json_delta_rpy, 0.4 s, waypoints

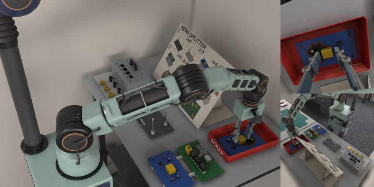R 683 -34 891, 0 1 -100, -100 7 0, 43. Base. Camera -137 -770 1970, 34 69 -64, 89 -45 0

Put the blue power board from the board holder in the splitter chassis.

{"arm": {"position": {"x": -30.0, "y": -0.3, "z": 77.7}, "rotation": {"roll": -0.1, "pitch": -0.3, "yaw": -7.7}}, "base": {"forward": -0.1, "left": -0.1, "turn_left": 0.0}}
